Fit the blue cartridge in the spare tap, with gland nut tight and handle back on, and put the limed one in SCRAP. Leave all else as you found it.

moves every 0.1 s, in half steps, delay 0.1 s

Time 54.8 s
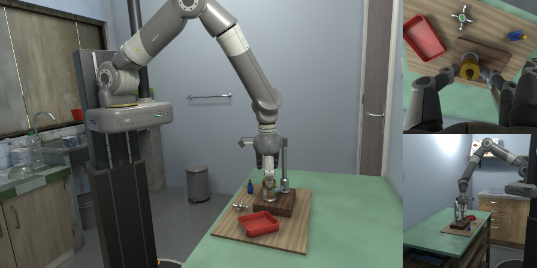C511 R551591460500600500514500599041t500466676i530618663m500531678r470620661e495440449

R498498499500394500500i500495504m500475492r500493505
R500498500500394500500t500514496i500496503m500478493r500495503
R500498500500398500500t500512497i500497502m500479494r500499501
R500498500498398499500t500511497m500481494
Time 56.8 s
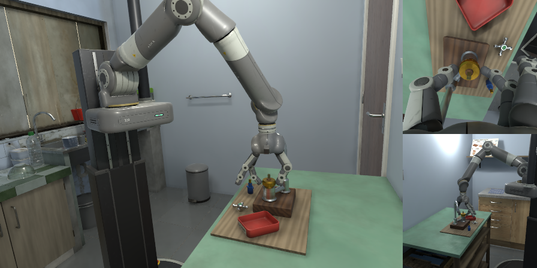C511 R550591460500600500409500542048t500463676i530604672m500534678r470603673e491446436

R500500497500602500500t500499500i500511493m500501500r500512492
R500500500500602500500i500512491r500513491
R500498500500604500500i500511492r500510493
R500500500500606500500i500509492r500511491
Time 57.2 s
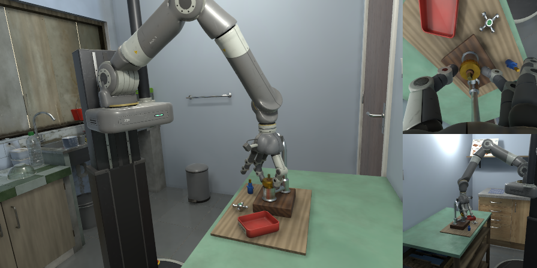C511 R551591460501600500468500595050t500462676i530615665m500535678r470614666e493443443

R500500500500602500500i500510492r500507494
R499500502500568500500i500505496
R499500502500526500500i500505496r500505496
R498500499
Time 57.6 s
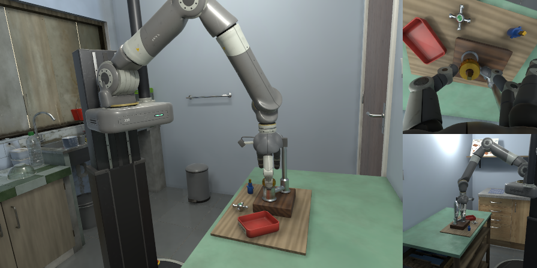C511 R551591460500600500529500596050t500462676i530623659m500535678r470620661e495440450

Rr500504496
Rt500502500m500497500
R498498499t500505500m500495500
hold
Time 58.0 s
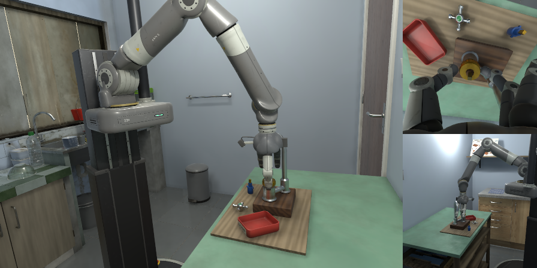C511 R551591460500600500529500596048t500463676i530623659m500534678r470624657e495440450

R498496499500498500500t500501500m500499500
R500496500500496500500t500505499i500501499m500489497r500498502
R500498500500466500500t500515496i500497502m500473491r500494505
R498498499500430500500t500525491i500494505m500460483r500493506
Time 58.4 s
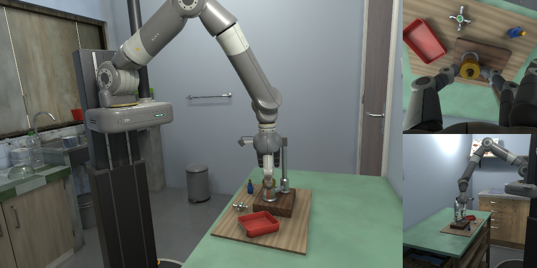C511 R551590460500600500524500597042t500466676i530622659m500532678r470623658e495440450

R500498497500412500500i500492506m500463485r500492506
R500498497500408500500t500523492i500494505m500465486r500492506
R500500500500408500500t500520494i500496503m500468488r500492506
R500500500500408500500t500518495i500498501m500469489r500492505
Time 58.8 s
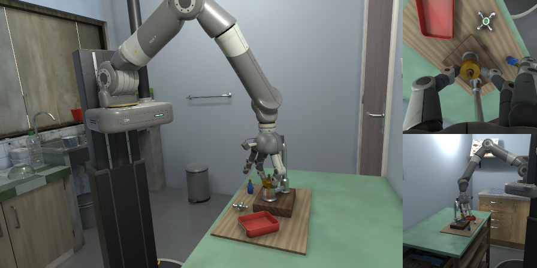C511 R551590460500600500458500591039t500468675i530610669m500530678r470614665e493442443

R500500500500408500500i500498501m500471490r500492505
R500498500500410500500t500517495m500472490r500492505
R500498500500440500500i500496502m500473491r500492505
R500500500500478500500t500516495i500495503m500474491r500492504
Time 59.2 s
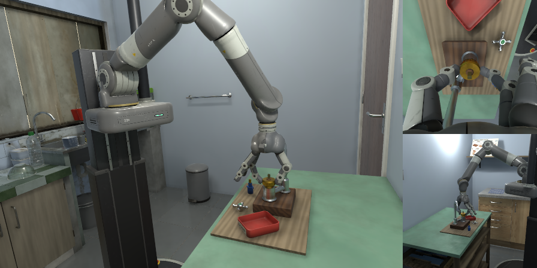C511 R551590460500600500410500544040t500467675i530608670m500530678r470604672e491445437

Rt500516496i500495503r500494503
Ri500495503r500496502
Rt500515496m500475492r500496502
R498496499i500498501m500476493r500497501
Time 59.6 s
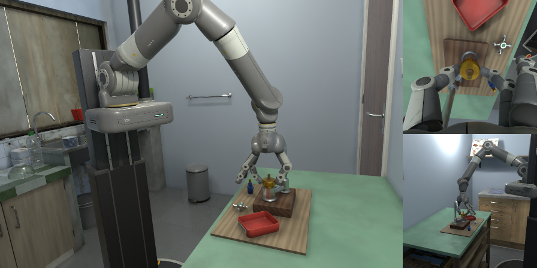C511 R551590460500600500408500540040t500467675i530602674m500530678r470597676e491445437

R498494499t500514496m500477493
R500494500i500499500
Ri500499500m500478493
Ri500498501
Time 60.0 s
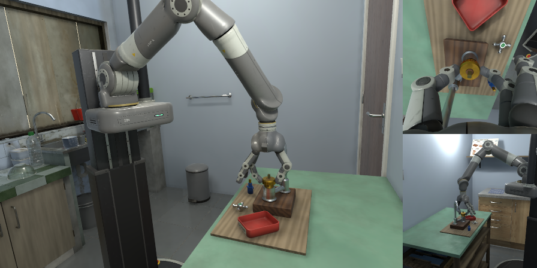C511 R551589460500600500408500540040t500467675i530600674m500531678r470594676e490445437

Ri500497501
Rt500513497m500479494
R498486499i500498501
R498466499t500512497i500498501m500480494
R491450498500496500500
R482444493500492500500m500481494
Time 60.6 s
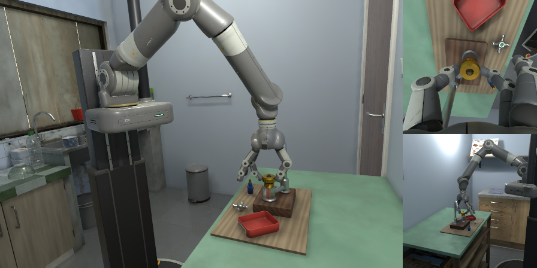C511 R551585460500600500408500540040t500467675i530596676m500531678r470594676e489442437

R459472485500484500500
R432516473500474500500
R421546470500470500500
R424558470500470500500
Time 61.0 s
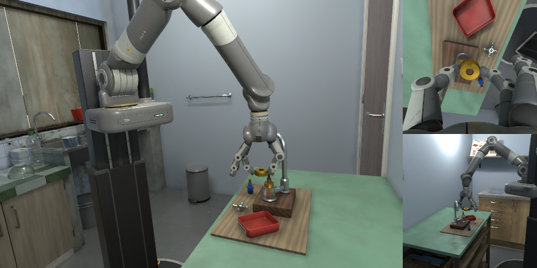C511 R541581456501600500404501528041t500467675i530595676m500531678r470594676e481436434

R429564473500470503500
R430568475500472503500
R436568477500472500500
R444568480500474500500
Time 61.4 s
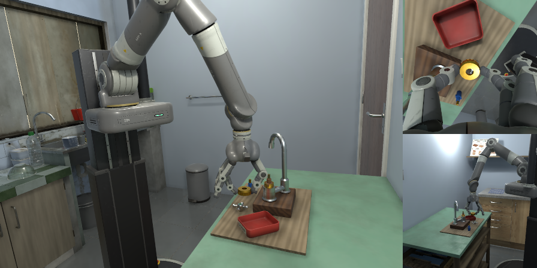C511 R525595450500600500400500505040t500467675i530595676m500531678r470594676e481440429

R460562486500480500500
R476556491500486500500
R491544495497492500500
R497530497
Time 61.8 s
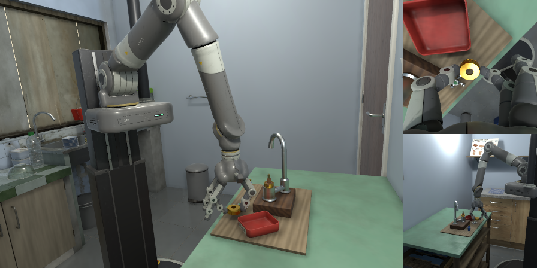C511 R516609447500600501401500488040t500467675i530595676m500531678r470594676e485448428

R500514500500500500500
hold
R500502500
hold
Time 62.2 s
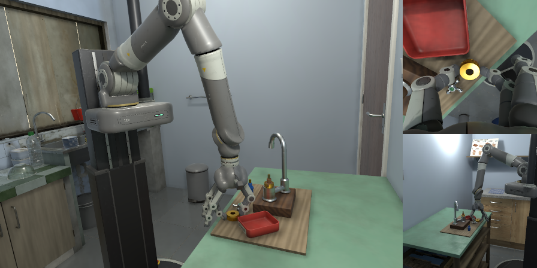C511 R515613447500600500401500487040t500467675i530595676m500530678r470594676e488450429

R500500500
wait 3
Rt500511497m500482495
Rt500505499m500491498
R502502501t500499500m500500501
Rt500499500m500502500
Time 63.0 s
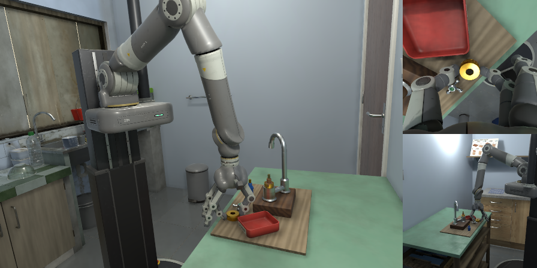C511 R515613447500600500401500487041t500466676i530595676m500531678r470594676e488450429

R500498500t500498500m500503500
R500482500t500497500m500504500
R503464500500502500500t500497500m500503500
R515448504499510502500i500511494m500503500r500511494
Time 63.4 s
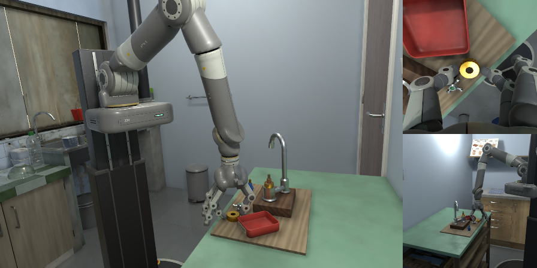C511 R516611447500600500401500487046t500464676i530595676m500534678r470594676e487449429

R530440511500520503500i500517491r500517491
R546438519502526504500t500499500i500522486r500517490
R558436521502530504500t500499500i500516489m500501500r500515490
R564436523501530506500i500512490r500513491
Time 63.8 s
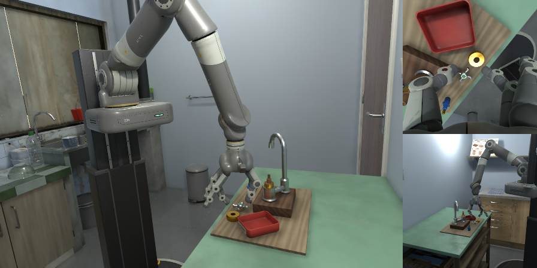C511 R522599449498600500400498501051t500462676i530611668m500536678r470609668e482442429

R567440526501530506500i500507494r500510493
R570444525502530504500i500505496r500506495
R570446525502530504500
R564456523502526504500r500502498
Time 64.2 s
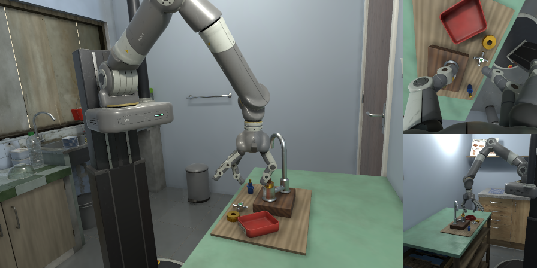C511 R537585455495600502403495525052t500461676i530624658m500537678r470623659e482439432

R556468520500522503500r500504496
R544486515500518503500
R530500511500512503500
R516504505500506500500
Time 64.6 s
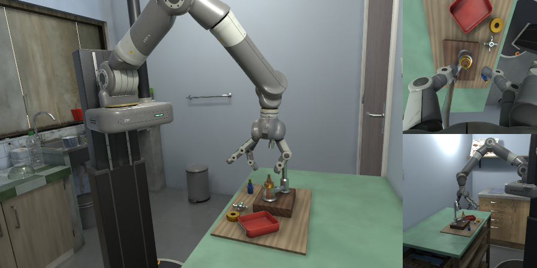C511 R549577459492600503409491542052t500461676i530625657m500537678r470622660e486440436

hold
hold
hold
R497516500500498500500t500504500m500496500r500503497
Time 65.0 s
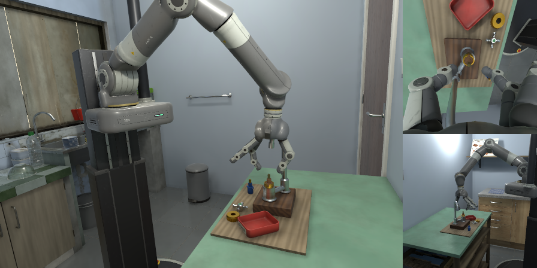C511 R551578460492600504411491544052t500461676i530625657m500537678r470622660e488441437

R497532500500496500500t500512500m500488500
R498534499m500488500
R500526500t500511500m500489500
R499514502t500503500m500495499r500503497
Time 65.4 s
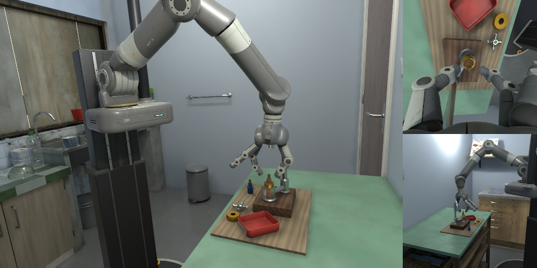C511 R551583460492600504410491542035t500469676i530625657m500528678r470621660e490444436

Rt500502500m500497500
Rt500503499m500496499
Rt500507498i500497503m500490497r500501499
Rt500504500i500500499m500496500r500505496
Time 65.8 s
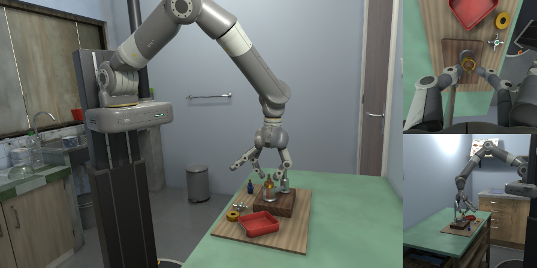C511 R551585460492600504410491543024t500474676i530625657m500522678r470620661e491445436

Rt500503501i500501499m500498501
Rt500502501i500502498m500499502
Rt500504501m500497501
Rt500504500m500496500
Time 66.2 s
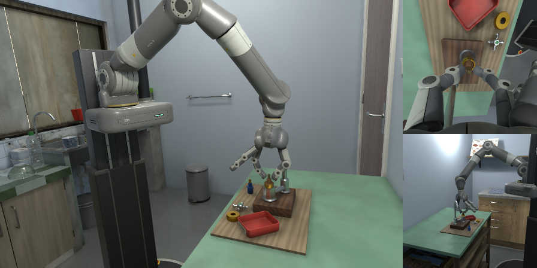C511 R551585460492600504410491543015t500479676i530625657m500517678r470623659e491445436

Rt500505500m500495500
Rt500505500m500495500
Rt500505500m500495500
Rt500506498i500499501m500490496r500501499
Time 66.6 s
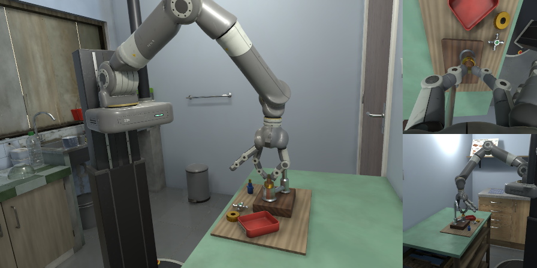C511 R551585460492600504410491543006t500483676i530624657m500512678r470623659e491445436

Rt500519490i500494505m500470483r500498502
Rt500531482i500493506m500454468r500494505
Rt500533479i500492506m500451463r500492507
R500496500t500533480i500492506m500451463r500491507
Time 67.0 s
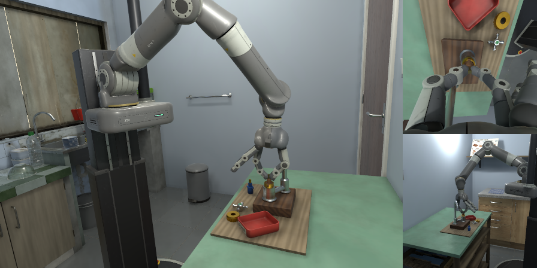C511 R551585460492600504410491543001t500486675i530619662m500510677r470618663e491446436

R500486500i500492506r500493505
R501472498i500492505
R501454498i500492505r500497502
R497444495i500492505r500496502
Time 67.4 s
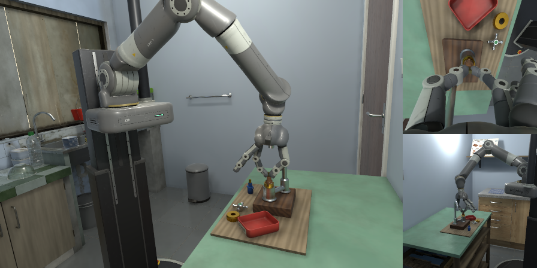C511 R551582460492600504410491543000t500487675i530609669m500510677r470610669e490444436

R483452471i500492505r500496503
R466482444t500532481i500492504r500495503
R458520428
R456538424i500495502r500501499
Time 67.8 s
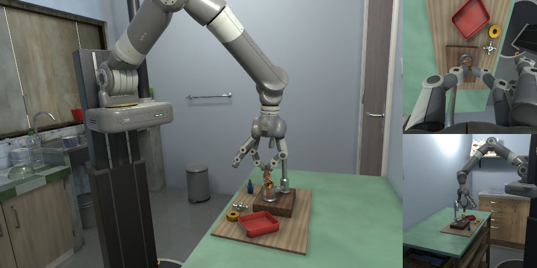C511 R546575451492600503410492543000t500487674i530599674m500510677r470604673e483438434

R457544426
R460546429
R467546442
R474544453
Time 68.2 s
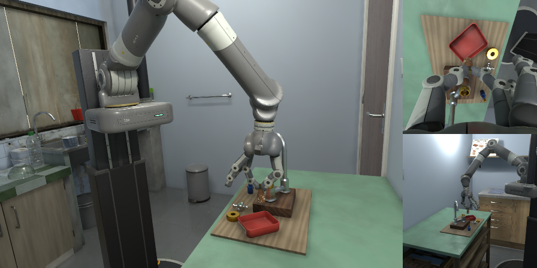C511 R537585435492600504410491542000t500487674i530596676m500510677r470603674e478441425

R483538471
R489530481
R495516493
hold
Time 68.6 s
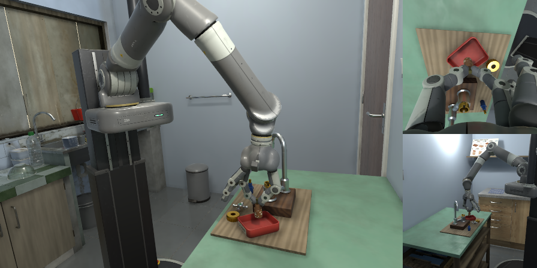C511 R533593429492600504410491542000t500487674i530596676m500510677r470603673e477447421

hold
hold
R500512500t500530483i500498501m500453466
R500524500t500525487i500497501m500459473r500504497
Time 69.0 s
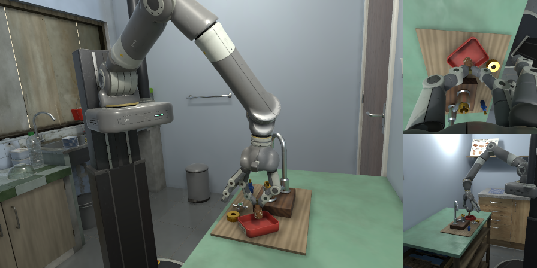C511 R533593429492600504410491542000t500487674i530596676m500510677r470603673e478447421

R500528500501500498500t500520490i500496502m500465479r500503498
R500526500t500515493m500472485
R498522499t500512495i500499500m500477488r500505497
R500518500t500511496i500501500m500479490
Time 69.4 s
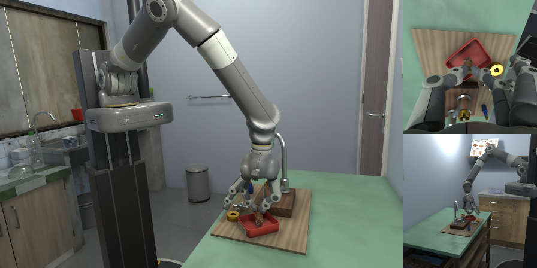C511 R533599429493600504410492542001t500486675i530592677m500510678r470602674e479451420

R500510500t500510496i500502499m500481491
R500506500t500510496m500483492r500504498
Rt500509497m500484493
Rm500485493
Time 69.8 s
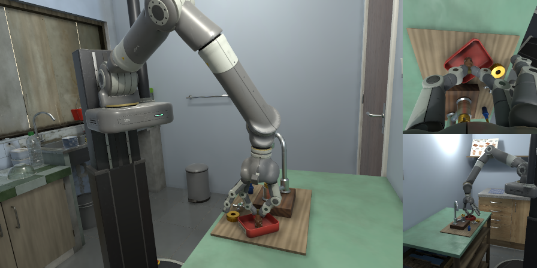C511 R533602429493600504410492542002t500485675i530594677m500511678r470606672e480453419

Rr500499500
Rt500508497r500497502
Rt500506498m500489496r500498501
Rt500502499m500496498r500501500
R500500500500498500500t500499500m500501500r500502499
Rt500498500m500502500
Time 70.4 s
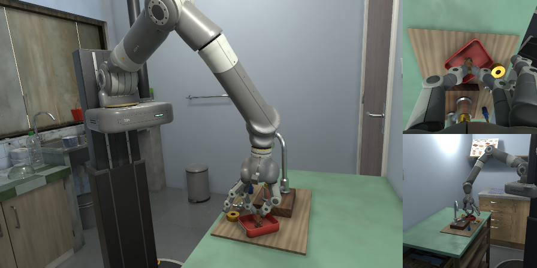C511 R533602429493600504410492542004t500484676i530594676m500512678r470606671e480453419

R500498500t500497500m500503500
R500480500t500495500m500503500
R501458506500502500500t500491500i500514493m500509500r500507495
R502452530500506500500t500494500i500517491r500508494
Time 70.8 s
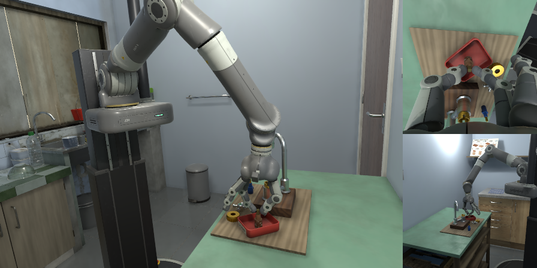C511 R534599429493600504410492542011t500480676i530594676m500515678r470607671e480452420

R505458561499512502500i500517490r500508494
R509470584499514502500i500516489r500509492
R511478598502514501500i500513490r500510492
R510484603502516501500i500510492r500508493
